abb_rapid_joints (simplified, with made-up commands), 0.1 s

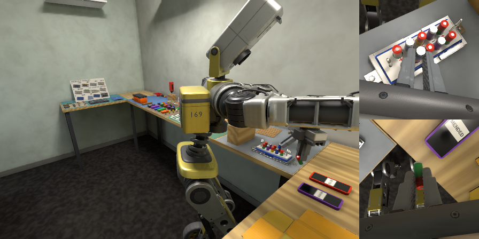R joints 101 46 -106 127 -86 80 -104, 329 -150 121, -4 0 -100, 6 -100 0, 12. L joints 82 4 -104 56 -59 107 -137, 386 44 68, -70 11 -71, 16 99 0, 12. Torso joints 394. Base. Camera -160 -718 498, 4 94 -33, 100 -6 -4
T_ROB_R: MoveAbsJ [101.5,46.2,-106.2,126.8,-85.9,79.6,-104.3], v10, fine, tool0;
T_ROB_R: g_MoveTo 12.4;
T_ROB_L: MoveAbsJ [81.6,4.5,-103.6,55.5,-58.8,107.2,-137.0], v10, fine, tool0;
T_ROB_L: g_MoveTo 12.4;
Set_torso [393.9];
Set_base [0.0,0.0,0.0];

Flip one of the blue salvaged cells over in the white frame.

T_ROB_R: MoveAbsJ [101.5,46.3,-106.2,126.8,-85.8,79.6,-104.4], v10, fine, tool0;
T_ROB_R: g_MoveTo 0.4;
T_ROB_L: MoveAbsJ [81.1,4.2,-103.8,54.9,-59.2,107.0,-137.4], v30, fine, tool0;
T_ROB_L: g_MoveTo 0.4;
Set_base [-0.2,0.0,0.0];
